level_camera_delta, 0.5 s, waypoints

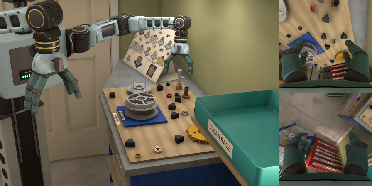R -227 414 876, 0 100 0, 72 0 70, 112, tips 19 -66 131, 19 66 131, -19 66 131, -19 -66 131. L 179 607 1580, -6 98 -20, 96 0 -27, 99, tips 19 57 131, 19 -58 131, -19 -58 131, -19 58 131. Base. Camera 785, 0 41 91, 100 0 0

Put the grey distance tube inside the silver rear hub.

R500500501500500500500 L552550558500500500462t500479500i500520500m500520500r500480500 B500500499
